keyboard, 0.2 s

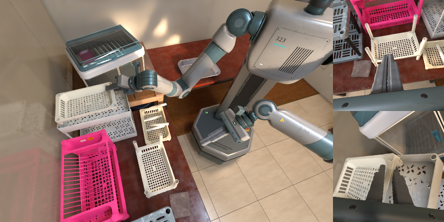R -269 603 530, -82 52 25, 58 74 35, 15. L 180 618 254, -71 67 -22, -29 0 96, 0. Camera 952, 3 83 55, 100 -3 0

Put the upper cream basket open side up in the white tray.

R> x15 L> z5
